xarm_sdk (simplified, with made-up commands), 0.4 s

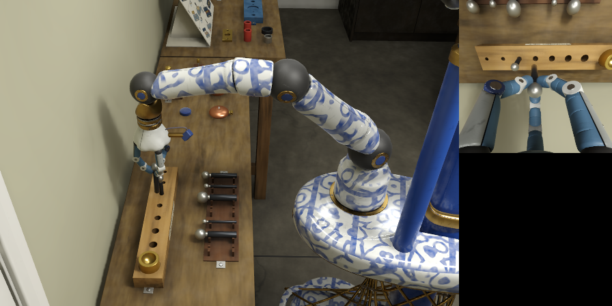R 590 161 173, -1 0 -100, 28 96 -1, 8, tips 0 -13 145, 9 5 146, -11 6 145. Base. Camera 149 1090 1060, 19 -75 -63, -97 -26 1
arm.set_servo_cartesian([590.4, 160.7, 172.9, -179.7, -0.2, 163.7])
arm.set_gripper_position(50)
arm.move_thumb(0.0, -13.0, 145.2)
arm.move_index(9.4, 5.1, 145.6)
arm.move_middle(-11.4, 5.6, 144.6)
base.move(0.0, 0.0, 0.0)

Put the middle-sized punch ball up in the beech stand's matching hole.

arm.set_servo_cartesian([585.2, 162.4, 142.0, -179.7, -0.2, 163.7])
arm.set_gripper_position(0)
arm.move_thumb(0.0, -9.3, 142.7)
arm.move_index(4.4, 3.1, 143.6)
arm.move_middle(-4.4, 0.6, 140.6)
base.move(-0.1, 0.1, 0.0)
